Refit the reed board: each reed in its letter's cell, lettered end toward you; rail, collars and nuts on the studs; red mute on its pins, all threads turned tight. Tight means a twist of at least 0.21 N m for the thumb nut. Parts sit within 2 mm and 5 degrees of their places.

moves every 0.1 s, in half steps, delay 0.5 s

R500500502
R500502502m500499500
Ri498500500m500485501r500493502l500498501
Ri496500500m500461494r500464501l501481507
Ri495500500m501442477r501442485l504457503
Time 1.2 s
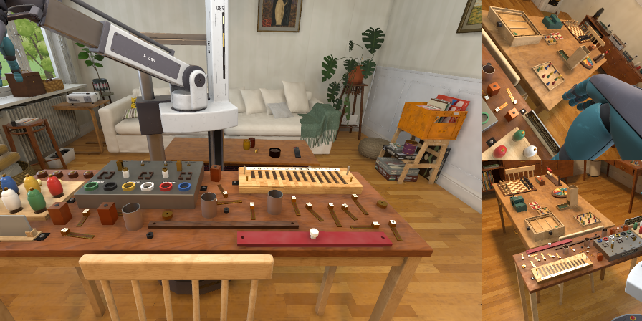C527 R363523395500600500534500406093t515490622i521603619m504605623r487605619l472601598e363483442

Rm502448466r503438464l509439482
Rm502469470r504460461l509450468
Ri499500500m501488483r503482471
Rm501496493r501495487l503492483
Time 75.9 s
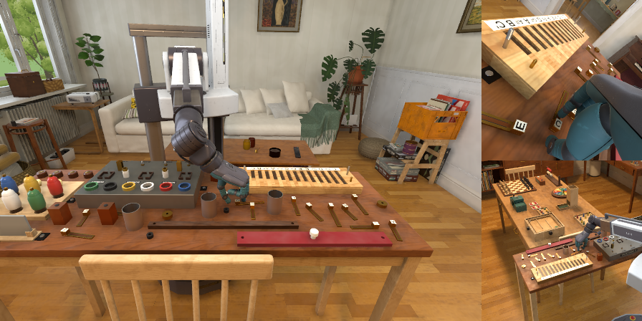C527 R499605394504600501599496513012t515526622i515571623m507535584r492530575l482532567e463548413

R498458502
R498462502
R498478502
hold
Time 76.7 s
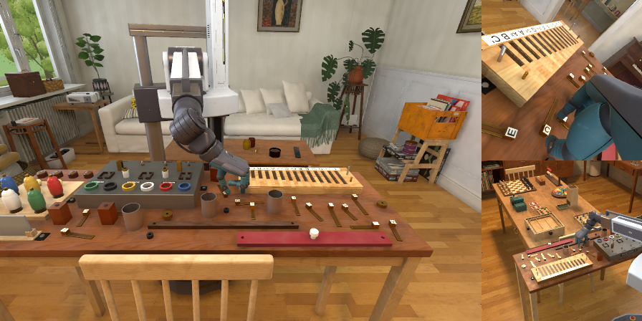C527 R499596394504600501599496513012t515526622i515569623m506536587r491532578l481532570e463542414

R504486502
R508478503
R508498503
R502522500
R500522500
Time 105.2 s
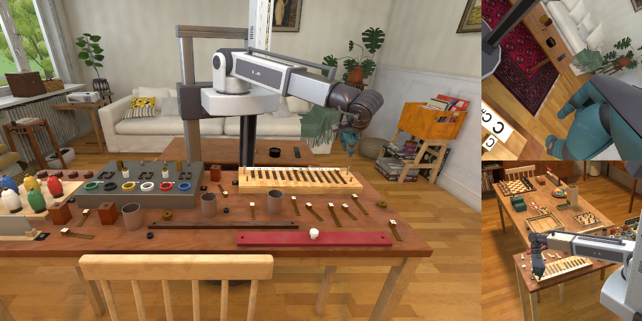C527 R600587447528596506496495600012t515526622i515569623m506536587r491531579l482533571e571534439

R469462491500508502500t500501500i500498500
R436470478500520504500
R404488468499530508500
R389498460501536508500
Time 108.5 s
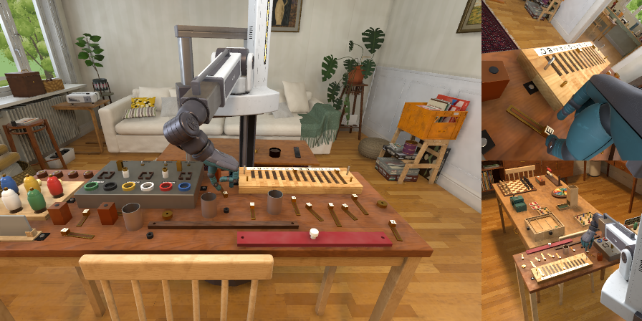C527 R491601404503600501593497537010t515527622i515567623m506536587r491531579l482533571e467545418

Rt499504500i500494499
hold
Rt500504500
Rt500504500i500501500
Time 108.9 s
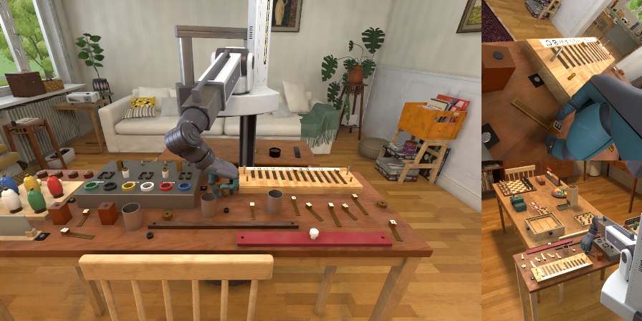C527 R491606404503600501593497537010t515527622i515567623m506536587r491531579l482533571e467549418

Rt500504500
Rt500504500
Rt500504500i500501500
Rt500504500i500501500
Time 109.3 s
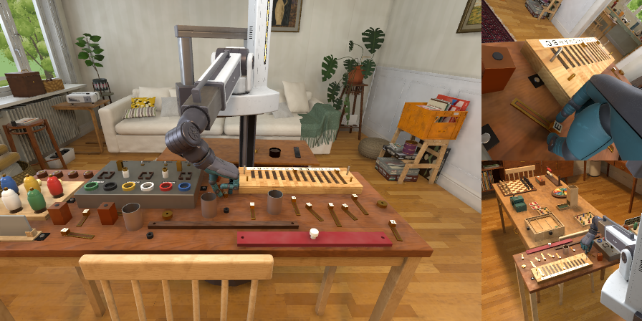C527 R491606404503600501593497537004t515530622i516562622m506536587r491531579l482533571e467549418

Rt500504500i499506501
Rt500504500i499507501
Rt500504500
Rt500504500i500502500
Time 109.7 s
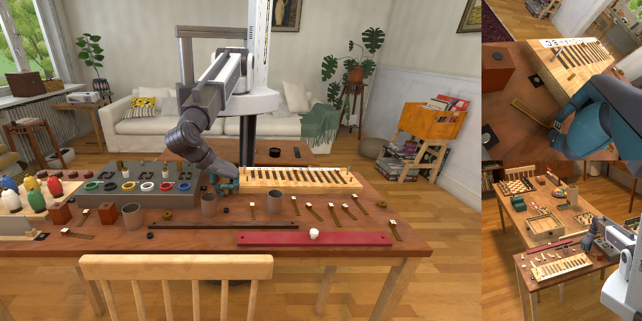C527 R491606404503600501593497537001t515534622i516563622m506537587r491531579l482533571e467549418

Rt500504500
Rt500504500
Rt500504498i501493499m500499498r500500498l501500499
Rt500502499i500499500m500499499r500500499l501500500
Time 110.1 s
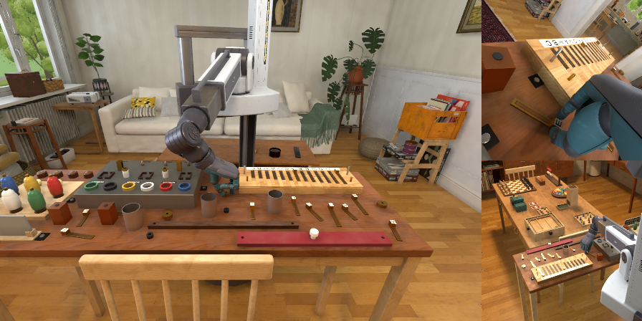C527 R491606404503600501593497537000t515539622i515569623m506537587r491531579l482533571e467549418

Rt499504499i500497500
Rt500501499i500502500l500500501
Rt501508497i501494499m500498498r500499498l500500499
Rt501514494i502488498m500498496r500499496l501499496
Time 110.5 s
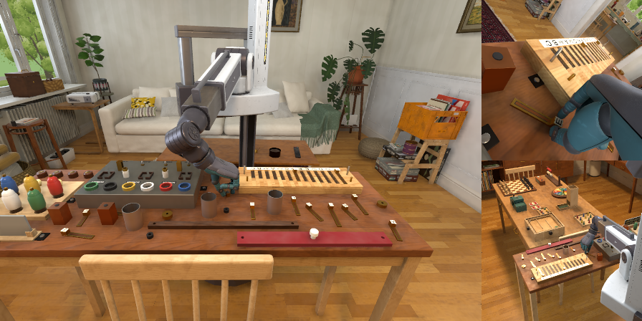C527 R491606404503600501593497537000t515540623i515570623m506537587r491531579l482533571e467549418

Rt501516493i502486497m500498496
Rm500498496r500499496l502499496
Rm500498496r500499496l502500496
Rm500498496r500499496
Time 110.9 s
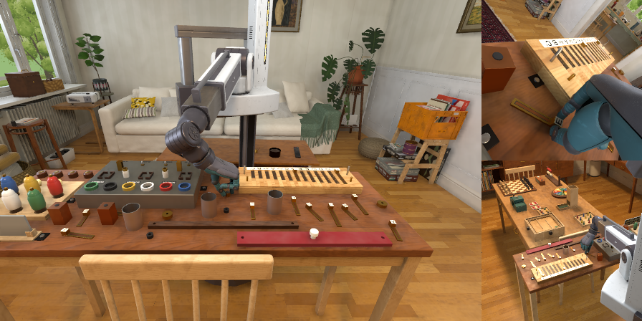C527 R491606404503600501593497537000t516541622i515567623m506537587r491531578l482532570e467549418

Rm500498496r500499496l501499496
Rt501514494m500498496r500499496l500499496
R498496502
R500474502m501499496r500499496l500500497
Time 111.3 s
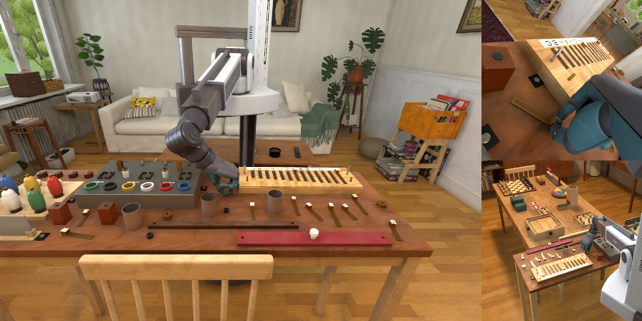C527 R491606404503600501593497537000t516542621i516565622m506536584r492530574l483531565e467549418

R504448502500506500500m501499496r500499496
R518424502500526502500
R536416503500548504500m500499496r500500497l500501499
R554444507501570506500
R562480505503584508500m500499496r500500497
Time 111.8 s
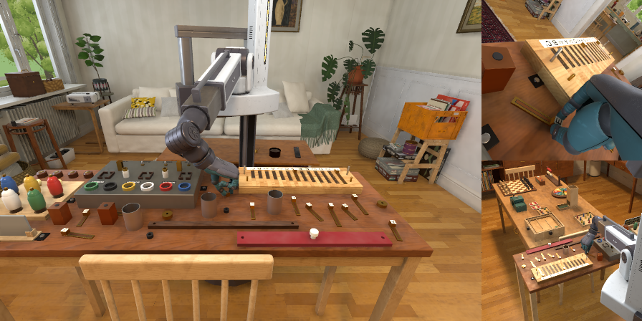C527 R491605404503600501593497537000t516543621i516565622m506535581r492529569l483530560e467549418

R566498498503588508500m500499496r500501497l501500500
R569502490505590508500
R572502480507590509500m500499496
R575500472507588511500
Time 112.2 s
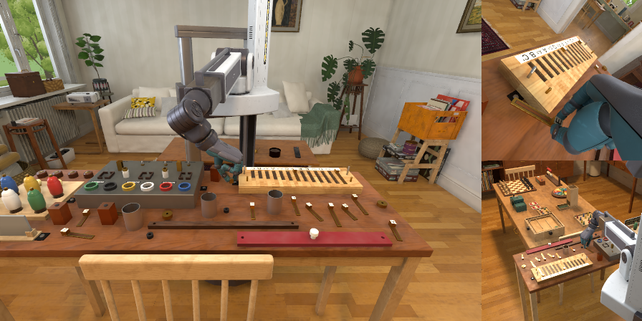C527 R495591404501600501598499519000t516543621i516565622m507535579r492528566l483531557e470536424

R578500477507588511500
R580502485505590508500m500499497
R578502501503588508500
R577500515501588508500
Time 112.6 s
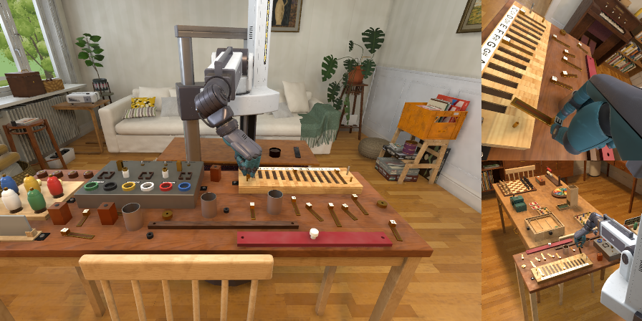C527 R509588404496600506590506457000t516543621i516565622m507534575r492529564l483531556e484532438

R574500530499588506500
R567500542498590504500
R559500557496590504500
R552502569496590502500
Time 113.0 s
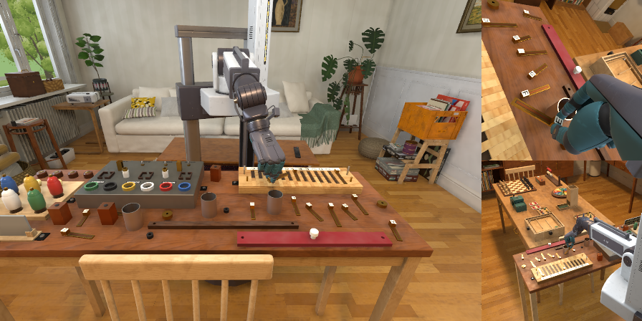C527 R525588400495599516544517412000t516543621i516565622m507534572r492529564l483531556e506530443

R546502574494590499500
R542502574494590498500
R542502572496590496500
R544502568496590496500
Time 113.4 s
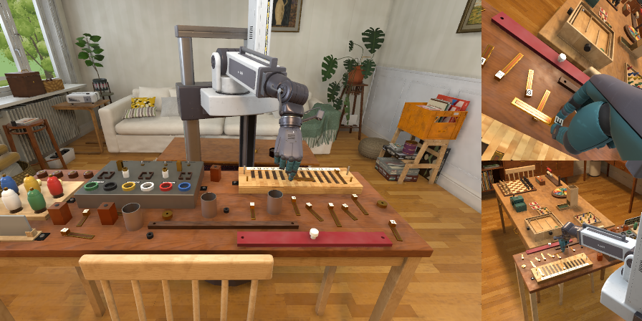C527 R541588405502598518481518404000t516543621i516565622m507533571r492529564l483531556e529530451

R543502562496588498500
R542506554498580498500
R531524537500558498500
R519538518502532498500
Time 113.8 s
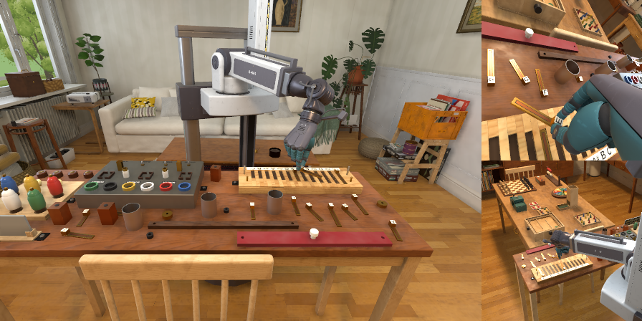C527 R552588420512599508425514436000t516543621i516565622m507533571r492529564l483531556e547530461

R507530507502514498500
hold
hold
hold
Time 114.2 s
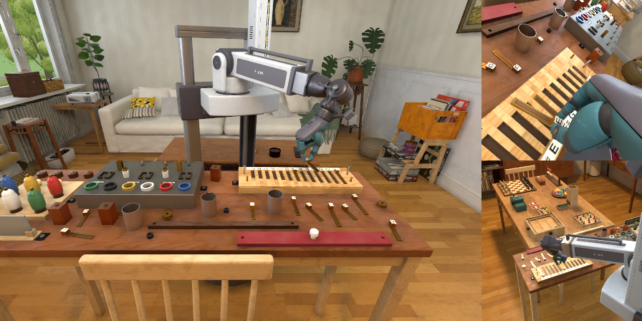C527 R562588433515599494401514492000t516543621i516565622m507533571r492529564l483531556e562531463

R498514502498500502500
R500528500494500503500
R500526500
R498516502
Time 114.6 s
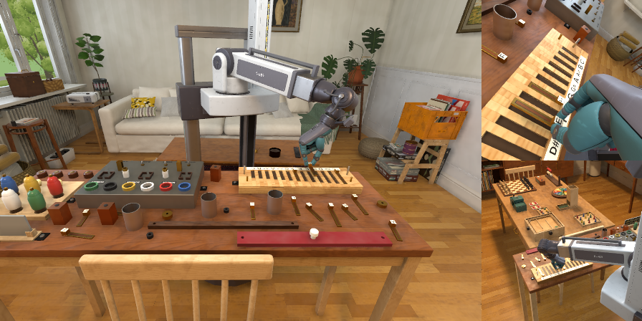C527 R564593435514599492401515507000t516543621i516565622m507533571r492529564l483531556e565535462

R494510505
R491506507500500502500
R498504504505500516500
R504504500509500531500
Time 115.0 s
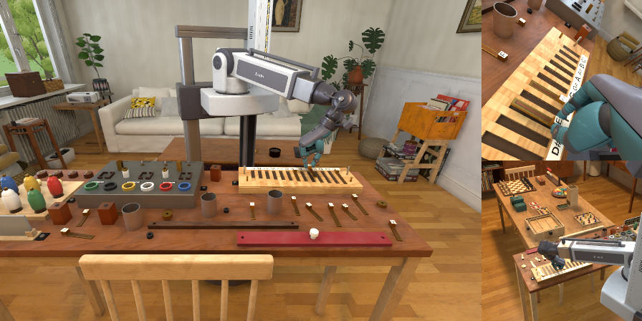C527 R564596435513599490401514507000t516543621i516565622m507533571r492529564l483531556e566538462

R506506499508500527500
R504504498503500512500t501510496i501491498
R502502500t500503499i500497499r500500499
R500502500t500499500i500499500r500501500l499500500
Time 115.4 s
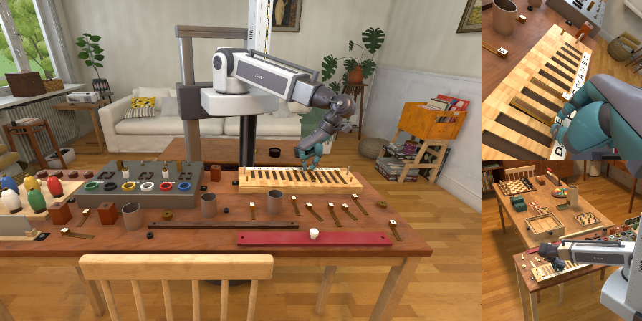C527 R564599435512599490401513507000t516543621i516565622m507533571r492529564l483531556e566540463

Rt500498500i500499500r499500500l499500500
Ri500499500r499500500l501500500
Rt500498501i501500500r500499500l501500500
Rt500496501i500502500
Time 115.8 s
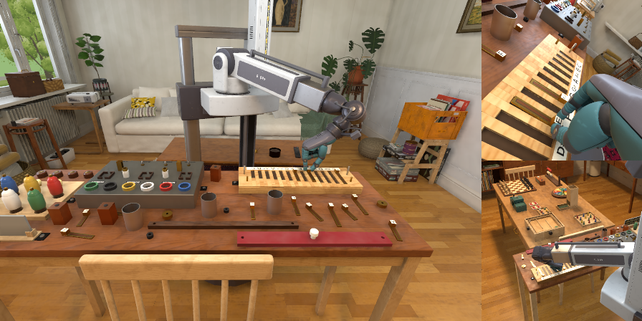C527 R564599435496600494400497507000t516544621i516566622m507533571r492529564l483531556e574544460

Rt500494501i500503500
Rt501493501i500503500r500500499
Ri500501500
Rt500494501i500499500
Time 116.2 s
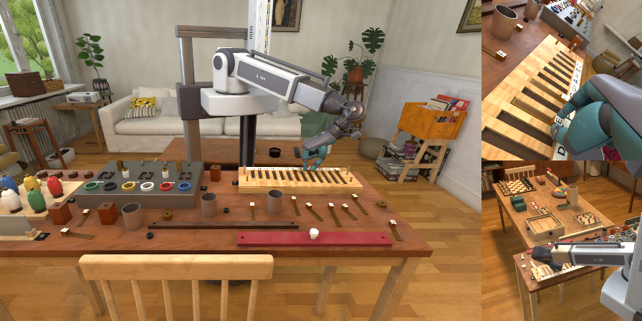C527 R565599435496600494400496507000t516543621i516567623m507533570r492529564l482531556e574544460

Rt500495501i500497500
Ri500497500
Ri500497500
Ri500497499
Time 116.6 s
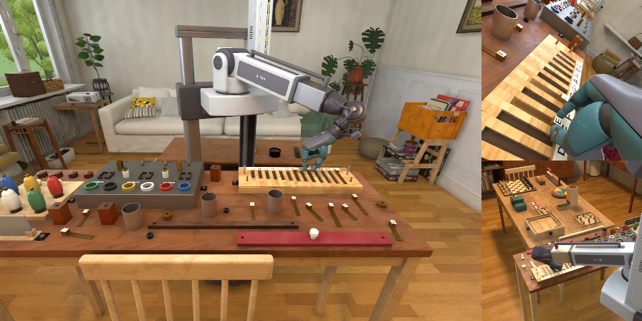C527 R565599435496600494400497507000t516540621i516570623m507533570r492528564l483531556e574544460

hold
Rt499497501
Ri500499500
hold
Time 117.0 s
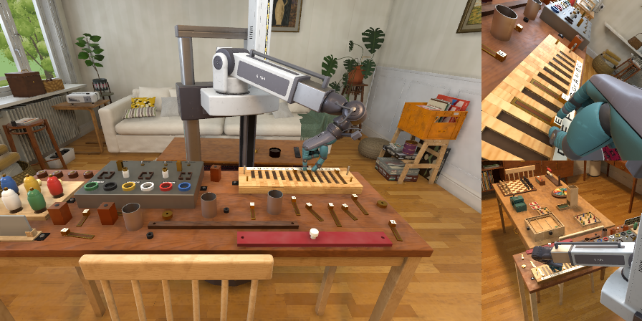C527 R565599435496600494400497507000t517537621i516568623m507533570r492528564l483531556e574544460

R498500502
R498498502t499498502
R498494502t500500501
Rt500503500
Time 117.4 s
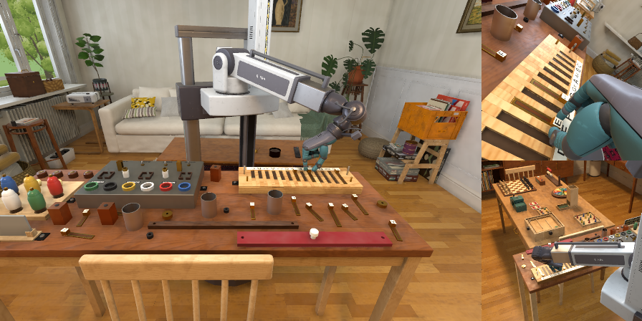C527 R565599435496600494400497507000t517537621i516566622m507533570r492528564l483531556e574544460

Rt500503499
hold
hold
hold
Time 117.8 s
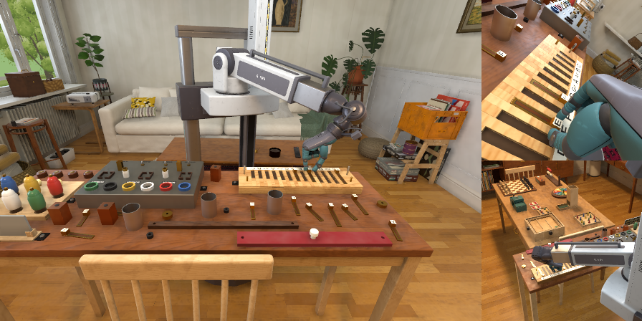C527 R565599435496600494400497507000t516535622i516565622m507533570r492528564l483531556e574544460

R498498502
R498492502t500494500i500504500m500501507r500501504l500500502
R498484502t499489500i499506500r500501506l500500508
R500482500t499489500m500502508l499501511
R498488502t499492500m500500508r499502508l500500507
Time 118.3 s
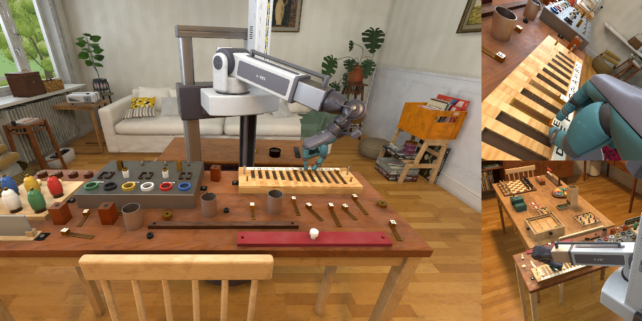C527 R565598435496600494400496507000t516538622i516565622m507533570r492528564l483531556e574543460

R498496502i500500501m500501507r499501507l500500503
Rm500501506r499501506l500501502
Ri500499500l500501504
R498496502m500501503r500501502l500501505
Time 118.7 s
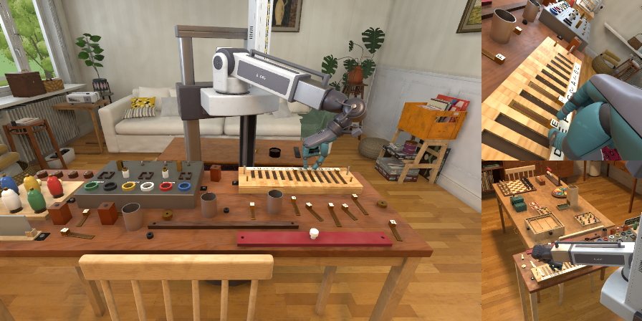C527 R565596435496600494400497507003t516533622i516568622m507533575r492529567l483531558e574542460

R500474498m500501502
R509452489502498500500t500501501i499497500
R536460457502496500500t500502500i500494500
R565478423504494500500t501507499i501490499m500500498r500499497l500500499
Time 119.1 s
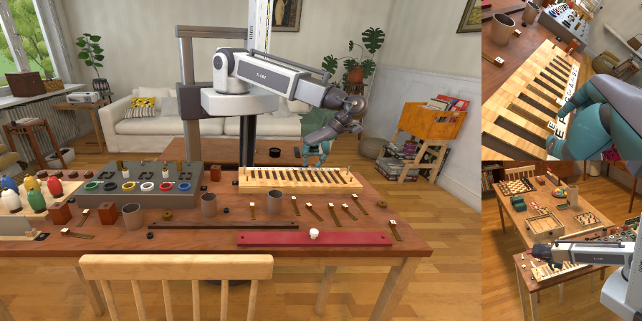C527 R565595435496600494400497507012t515526622i516571623m507535584r491530576l482531565e574540460

R580494404506492501500t500501500i500499500m499500500r500500499l500500501
R585502401504492498500i500503500
R580518406504492498500
R569536420504492498500t500499500
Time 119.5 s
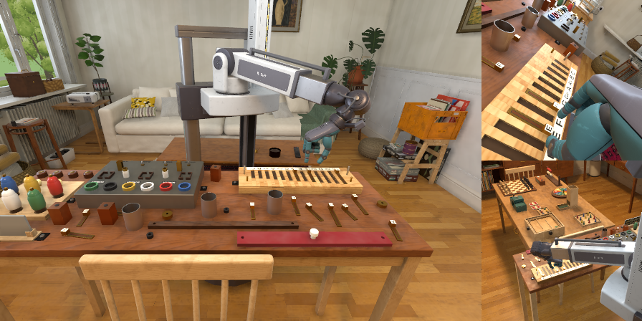C527 R566589434496600495400496506012t515526622i515570623m507536586r491531578l482532570e575536459

R542548451
R516550479
R500534496
R498514502
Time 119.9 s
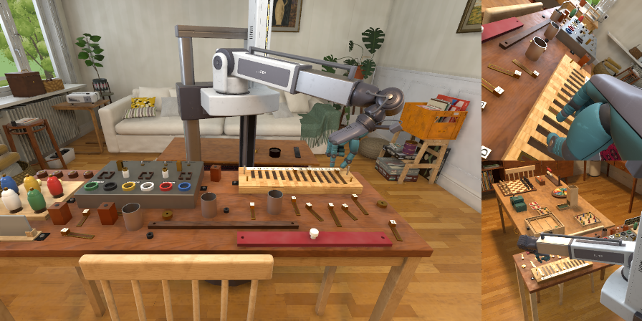C527 R582587415496600498400496501007t515528622i515565623m506536586r491531578l482532570e591534440

hold
hold
R496520502500498500500
R496538502
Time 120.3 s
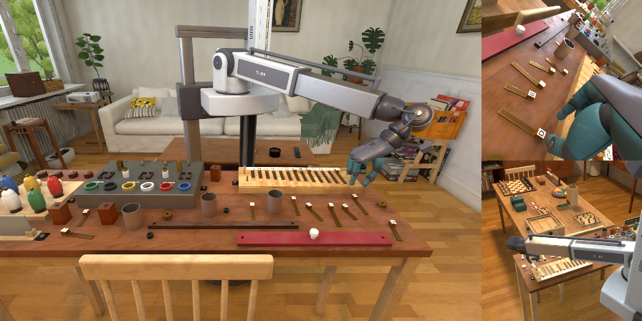C527 R592595404496600501400496498009t515528622i515567623m506536586r491532578l482532570e602541428

R496542500500498500500
R496534500
R498520502
hold
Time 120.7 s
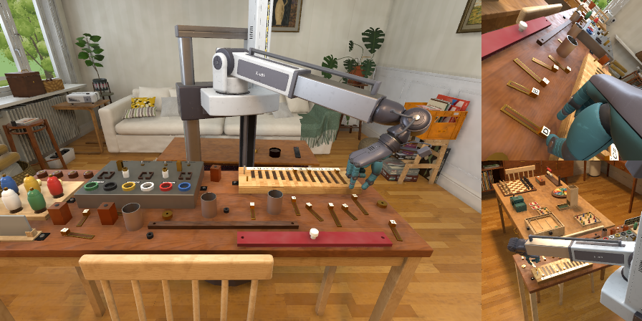C527 R592597404496600500400496498009t515528622i515567623m506536586r491532578l482532570e602542429

R498500502
Rt500502500i500497500
Rt500505500i501494499
Rt500505500
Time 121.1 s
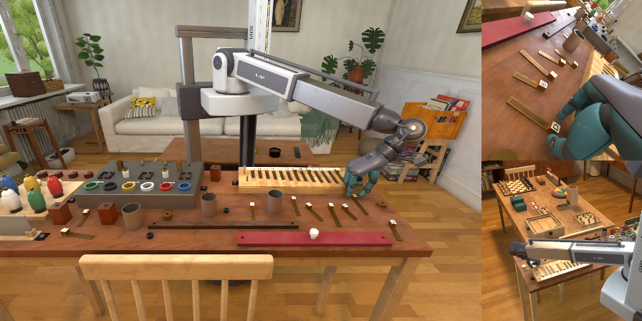C527 R592605403496600500400496496009t515528622i515567623m506536586r491532578l482532570e601549429

Rt500505500
Rt500504500i500501500
Rt500504500i499503500
Rt500504500i499503501
Rt500504500i499503501
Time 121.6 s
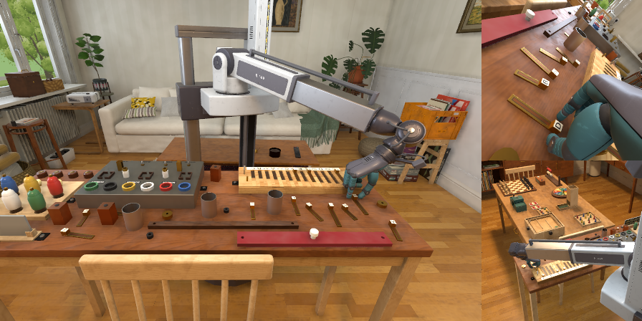C527 R592606404496600500400496496006t515529622i516565623m506536586r491532578l482532570e601550429

Rt500504500
Rt499504500i500498500
Rt500504500i501496499
Rt500504500i501495499
